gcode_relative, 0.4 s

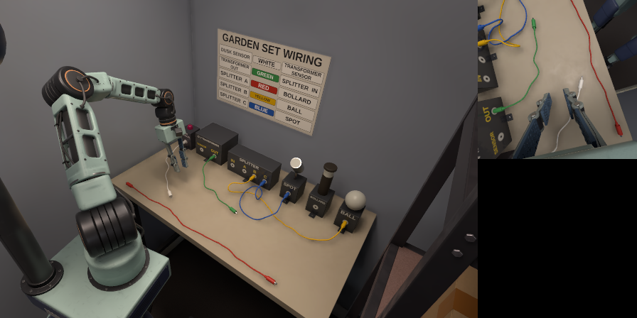R 511 134 110, -6 -25 -97, -97 25 -1, 32. Base. Camera -257 -420 857, 74 29 -60, 40 -91 6

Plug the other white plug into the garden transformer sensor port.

G91 G1 X-36.5 Y-23.0 Z3.0 A-0.1 B0.0 C-13.2 S31.6
